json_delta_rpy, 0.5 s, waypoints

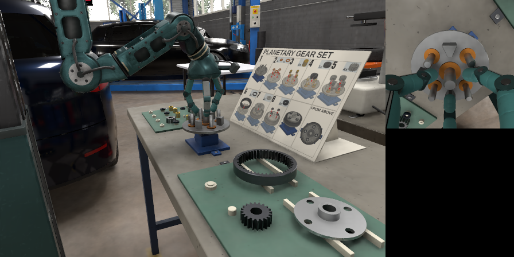R 384 -49 109, 0 0 -100, -100 -8 0, 42, tips 0 -28 152, 26 15 152, -25 15 152. Base. Camera -18 -715 318, 45 83 -32, 87 -49 -5

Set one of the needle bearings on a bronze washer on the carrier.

{"arm": {"position": {"x": 0.0, "y": 0.0, "z": 8.0}, "rotation": {"roll": 0.2, "pitch": 0.4, "yaw": 0.1}, "grip": 0.31, "thumb": {"thumb_x": 0.0, "thumb_y": -3.4, "thumb_z": 0.0}, "index": {"index_x": 0.5, "index_y": 0.4, "index_z": 0.0}, "middle": {"middle_x": -0.5, "middle_y": 0.4, "middle_z": 0.0}}, "base": {"forward": 0.4, "left": 0.0, "turn_left": 0.0}}
